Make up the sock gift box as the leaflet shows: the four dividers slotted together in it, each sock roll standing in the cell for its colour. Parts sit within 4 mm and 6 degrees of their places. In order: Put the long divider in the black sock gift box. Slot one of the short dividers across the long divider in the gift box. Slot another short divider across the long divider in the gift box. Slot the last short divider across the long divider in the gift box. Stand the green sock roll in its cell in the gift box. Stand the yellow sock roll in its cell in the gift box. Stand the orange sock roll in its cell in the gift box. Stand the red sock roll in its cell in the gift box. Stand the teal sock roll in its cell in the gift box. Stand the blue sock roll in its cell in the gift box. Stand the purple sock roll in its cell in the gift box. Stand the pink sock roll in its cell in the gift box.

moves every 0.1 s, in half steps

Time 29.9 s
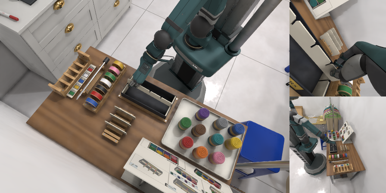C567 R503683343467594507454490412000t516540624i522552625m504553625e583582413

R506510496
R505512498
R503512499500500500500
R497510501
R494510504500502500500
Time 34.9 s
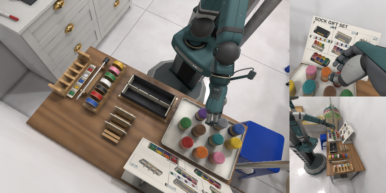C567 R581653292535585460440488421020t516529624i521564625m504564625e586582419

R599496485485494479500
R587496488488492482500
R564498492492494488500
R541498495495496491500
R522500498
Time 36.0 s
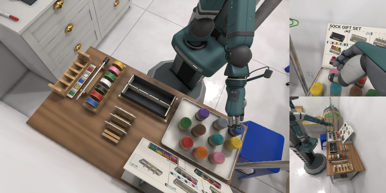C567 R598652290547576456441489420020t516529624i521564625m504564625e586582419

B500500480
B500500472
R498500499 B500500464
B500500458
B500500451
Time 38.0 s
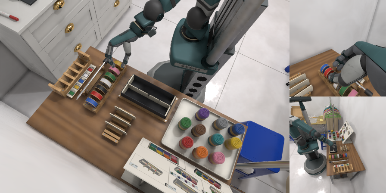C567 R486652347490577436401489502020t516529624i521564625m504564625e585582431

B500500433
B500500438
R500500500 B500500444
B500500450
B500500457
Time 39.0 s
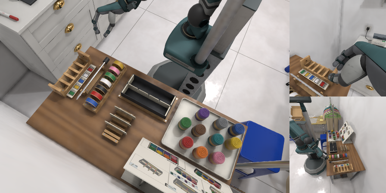C567 R467652386471576443406489533020t516529624i521564625m504564625e587582435

B506500500
B515500500
R499500502 B525500500
B535500501
B544500501
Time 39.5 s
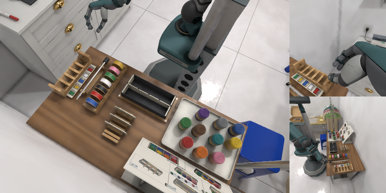C567 R457652393471576443406489533020t516529624i521564625m504564625e579582440

B552500501
B558500500
B562500500
B566500501
B568500501
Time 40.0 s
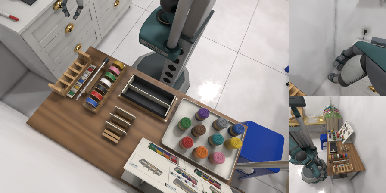C567 R429652410471576443406489533020t516529624i521564625m504564625e552582457

B569500501
B567500500
B564500500
B559500500
B554500501
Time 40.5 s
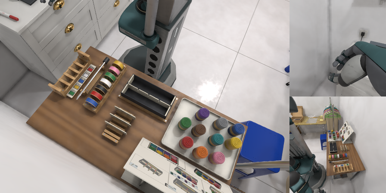C567 R400652429471576442406489533020t516529624i521564625m504564625e522582476

B548500501
B539500500
B529500500
B520500500
B510500500
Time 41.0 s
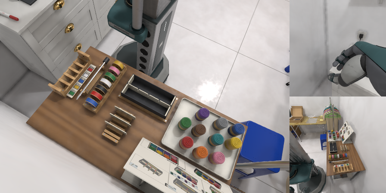C567 R385652438471576442406489533020t516529624i521564625m504564625e506582487

B504500503
B504500511
B508500522
B512500532
R499500497 B517501542
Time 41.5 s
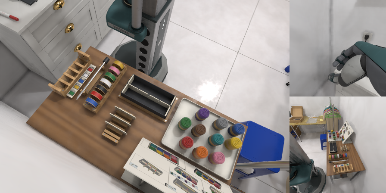C567 R385652432474576441404489527020t516529624i521564625m504564625e502582488

B520501550
R498500499500500500500 B523501557
B526502564
B529502571
R500502500 B531502574
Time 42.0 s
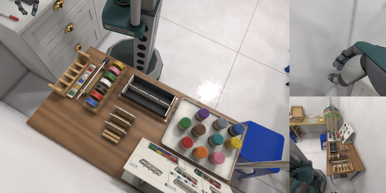C567 R387652407490576436401489502020t516529624i521564625m504564625e488582490

B532502577
B532503580
R501500498 B533503581
B533503579
B532502576
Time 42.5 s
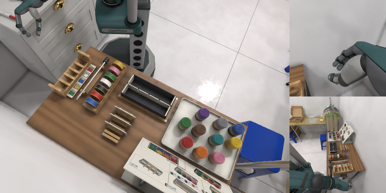C567 R398652379510576436405489472020t516529624i521564625m504564625e469582489

B530502573
B528502569
B525502563
B522502555
B520501547
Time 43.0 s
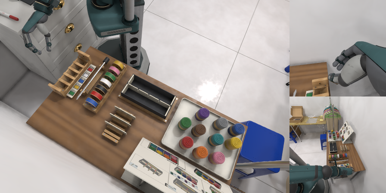C567 R413652360525576440414489450020t516529624i521564625m504564625e455582483

R499498502 B516501538
B512501530
B508501521
R500500500 B504501510
R497500501
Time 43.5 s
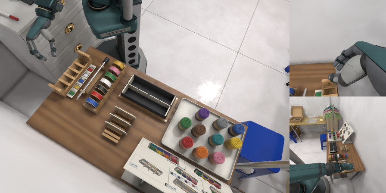C567 R418652355529576443418489444020t516529624i521564625m504564625e450582481

hold
R500500500
hold
hold
R507504492500498500500 B500500500
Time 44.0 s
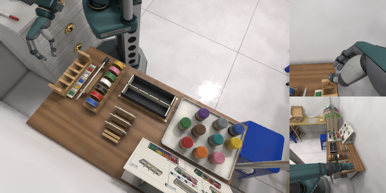C567 R418652355529576443418489444020t516529624i521564625m504564625e450582480

R518508482500496500500
R533516466498492499500
R550524451498488499500
R564530440499484497500
R572534430499484497500
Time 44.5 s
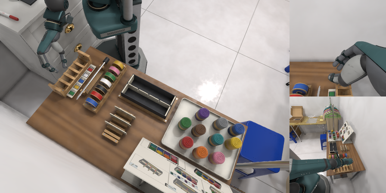C567 R428657345535576445423489437020t516529624i521564625m504564625e447583471

R575534429497484497500
R577534428497484497500
R577534428499484497500
R577536428499486497500
R577536428497486497500
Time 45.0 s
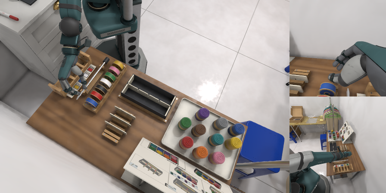C567 R449667326544575450433491426020t516529624i521564625m504564625e447587450

R577534428496486498500
R575534427497488497500
R574536431497490497500
R563540442497490497500
R549544455
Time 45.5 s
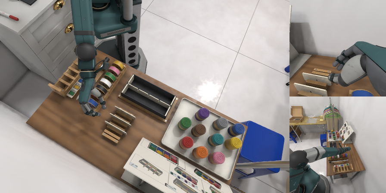C567 R469678306551573455442491419020t516529624i521564625m504564625e452597431

R527540476498496499500
R509530493
R502514501
hold
hold
hold
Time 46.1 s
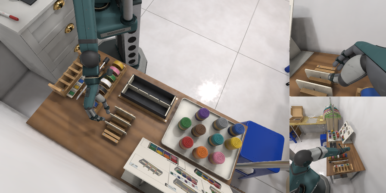C567 R472683304552573455443490419020t516529624i521564625m504564625e453600425

R500504496
R503512488
R508522480
R511530474500498500500
R509536478
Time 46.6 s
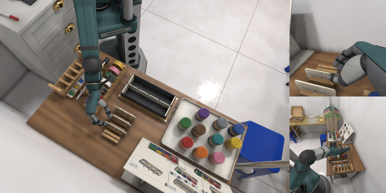C567 R474689300552573455443490418020t516529624i521564625m504564625e454604421

R503536486
R500526494
R498516499t500504500i500496500m500495500
R499510502
Rt500504500i500496500m500495500
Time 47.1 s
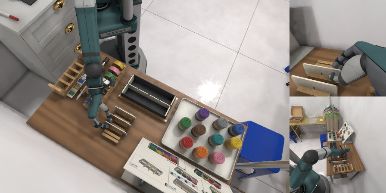C567 R474694299552573455443490418014t516532624i521561625m504560625e454608417

Rt499504500i500496500m500495500
R500500500i500496500m500495500
Rt500503500i500496500m500495500
Rt500504500i500496500m500494500
Rt500504500i500496500m500495500
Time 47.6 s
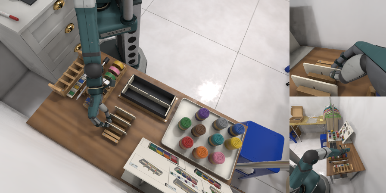C567 R474694298552573455443490418003t515537624i521555625m504553626e454608417

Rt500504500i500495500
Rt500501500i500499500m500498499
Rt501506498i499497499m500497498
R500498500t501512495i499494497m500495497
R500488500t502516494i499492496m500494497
